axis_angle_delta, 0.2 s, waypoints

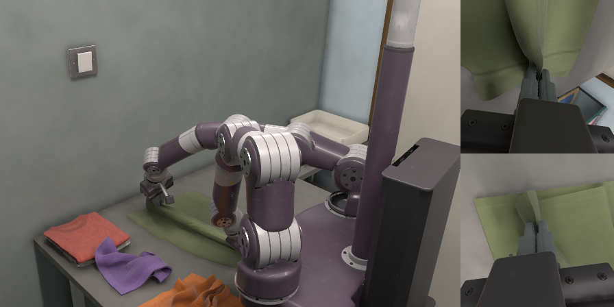R 667 -81 846, 34 -33 -88, -19 -94 28, 6. L 275 -106 822, -16 -58 -79, -17 -78 61, 6. Base. Camera -349 848 1667, 55 -71 -43, -78 -62 2

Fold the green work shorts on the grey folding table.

right position: 0.2 0.6 -2.2; rotation: -0.97 -0.22 0.00 1.1; gripper: 0.7
left position: 0.1 0.2 -0.8; rotation: -0.98 0.20 0.00 3.5; gripper: 0.7
